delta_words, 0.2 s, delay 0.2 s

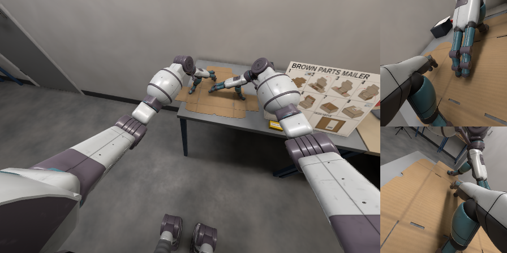R 244 600 619, -4 100 3, -95 -5 30, 119, tips 18 -45 129, 37 175 121, 7 169 139. L 87 595 706, 7 100 6, -82 9 -57, 119, tips 20 45 129, 30 -160 130, 6 -160 131. Base. Camera 1379, 0 84 54, 100 0 0

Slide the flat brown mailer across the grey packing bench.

R left 23 down 7 near 71 cw 1 tipleft 2t504500501i500500500m500500501 L left 23 down 8 near 68 tipaway 1 cw 1 tipright 2t504498502m500500501 B500500500
